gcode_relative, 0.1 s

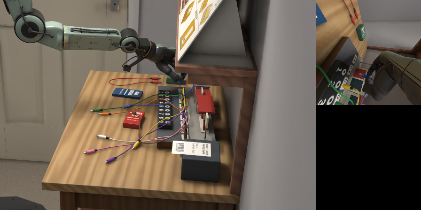R 739 59 104, 69 -43 -59, 52 85 -1, 0, tips 23 41 129, 25 65 131, 8 54 76, -14 51 68. Camera 402 -1720 866, 12 89 -44, 99 -11 5

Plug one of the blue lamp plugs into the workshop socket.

G91 G1 X2.2 Y-1.6 Z-5.7
